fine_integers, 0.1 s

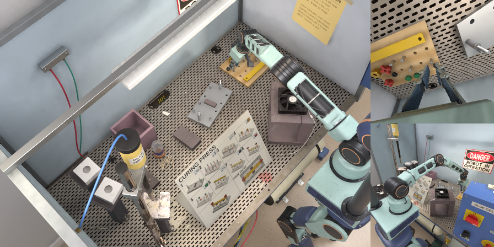R 754 -169 73, 31 -3 -95, 8 100 -1, 20. Base. Camera -116 819 1746, 42 -30 -86, -70 -71 -9
75409,-16857,7339,1069,28274,-243,1980,0,0,0

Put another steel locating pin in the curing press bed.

75396,-16882,5563,1068,28261,-233,1980,-7,-1,0
